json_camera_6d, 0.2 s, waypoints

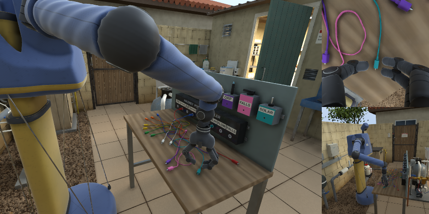R 182 275 773, -2 95 33, 92 14 -36, 30, tips 0 -27 159, 15 25 160, -15 25 160. Base. Camera 550, 2 -94 -33
{"arm": {"position": [0.182, 0.275, 0.773], "rotation": [0.389, -0.294, 0.873, 0.921, 0.143, -0.362], "gripper": 0.030, "thumb": [0.000, -0.027, 0.159], "index": [0.015, 0.025, 0.160], "middle": [-0.015, 0.025, 0.160]}, "base": [0.000, 0.000, 0.000]}

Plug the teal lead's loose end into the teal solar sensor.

{"arm": {"position": [0.185, 0.286, 0.776], "rotation": [0.429, -0.287, 0.857, 0.903, 0.157, -0.399], "gripper": 0.019, "thumb": [0.000, -0.021, 0.159], "index": [0.015, 0.020, 0.160], "middle": [-0.015, 0.020, 0.160]}, "base": [0.000, 0.000, 0.000]}
